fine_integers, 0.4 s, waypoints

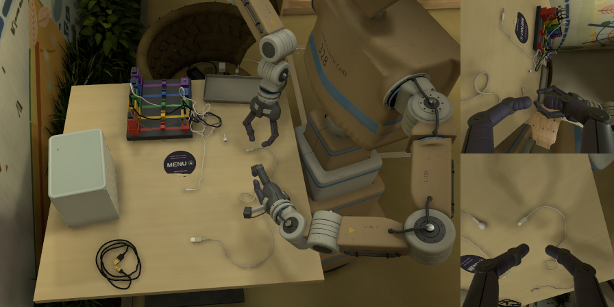R 332 33 85, 21 22 -95, -61 79 5, 24, tips 0 -20 146, 0 20 147. L 406 177 136, 7 -93 -37, 2 -37 93, 15, tips 0 16 130, 0 -15 131. Base. Camera 685 730 1124, -20 -53 -82, -94 34 1
33159,3348,8453,-9185,27121,2111,2364,0,-2031,14608,0,1993,14655,40588,17670,13614,19527,680,501,1475,0,1623,12965,0,-1512,13076,0,0,0

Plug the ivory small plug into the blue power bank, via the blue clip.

32243,1173,9103,-4016,29080,460,2317,0,-2076,14641,0,1964,14646,40588,17668,13655,19530,668,522,1462,0,1620,12965,0,-1570,13108,-2,-7,0
